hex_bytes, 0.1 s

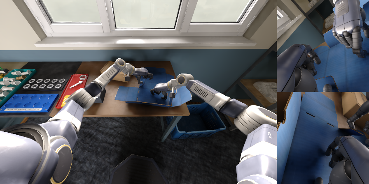R 140 572 434, 0 100 1, -88 -1 48, 33, tips 15 14 109, 15 81 110, 6 44 74, -10 40 67, -21 39 60. L 61 524 544, 36 93 6, -92 37 -15, 32, tips 18 -15 109, 15 -80 110, 6 -44 74, -10 -40 66, -21 -39 60. Base. Head 10 50. Camera 574, 0 77 64, 100 0 0

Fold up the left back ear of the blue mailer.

800800800800800800A5580080080080080080080080080080080080080080080081F7D1869856806804AA6800800800800800800800800800800800800800800800800800800800800
